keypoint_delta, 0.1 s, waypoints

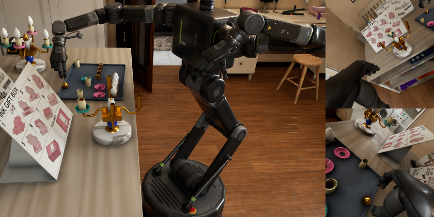R -466 702 1439, 0 100 -1, 16 -1 -99, 48, tips 15 15 125, 23 78 126, 6 78 125, -10 41 66, -22 40 59. L 189 467 982, 0 100 -1, 97 1 23, 96, tips 15 12 123, 21 -106 124, 4 -106 125, -13 -107 122, -28 -104 102. Base. Camera 1652, 3 52 85, 100 -5 0

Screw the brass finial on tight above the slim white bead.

R499501496501499496500500504t500501500m500499500r500500500l500500500 L499501495500500503500501502 B498497500
